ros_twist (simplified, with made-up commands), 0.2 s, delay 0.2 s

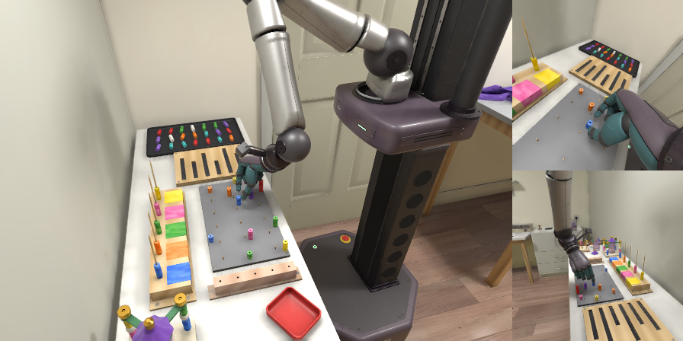R 456 30 44, 34 3 -94, 10 -100 0, 12, tips 15 28 125, 16 66 126, 6 44 74, -10 40 66, -21 39 59. Base. Camera 614 699 611, -23 -78 -59, -96 29 -1

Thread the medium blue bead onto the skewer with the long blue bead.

twist: {linear: {x: 0.009, y: 0.001, z: -0.021}, angular: {x: 0.00, y: 0.00, z: 0.00}}
gripper: {position: 0.012}
thumb: {thumb_x: 0.000, thumb_y: 0.000, thumb_z: 0.000}
index: {index_x: 0.000, index_y: 0.000, index_z: 0.000}
middle: {middle_x: 0.000, middle_y: 0.000, middle_z: 0.000}
ring: {ring_x: 0.000, ring_y: 0.000, ring_z: 0.000}
little: {little_x: 0.000, little_y: 0.000, little_z: 0.000}
cmd_vel: {linear: {x: 0.000, y: 0.000}, angular: {z: 0.00}}
